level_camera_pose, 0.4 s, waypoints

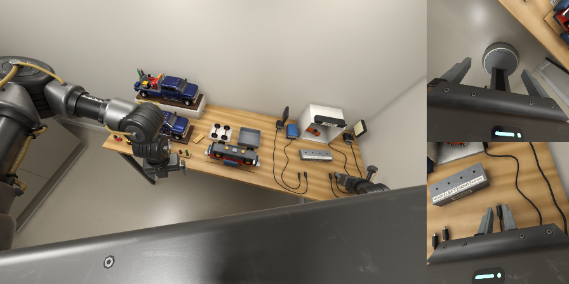R 642 769 290, 16 74 66, 97 1 -24, 21. L -171 586 225, 0 100 0, 99 0 14, 110. Base. Camera 812, 0 85 53, 100 0 0
R661692322516574566597501476021 L457646306500600500599500514110 B500500500

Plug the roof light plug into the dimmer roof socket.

R661699324516572567597500477021 L457647306
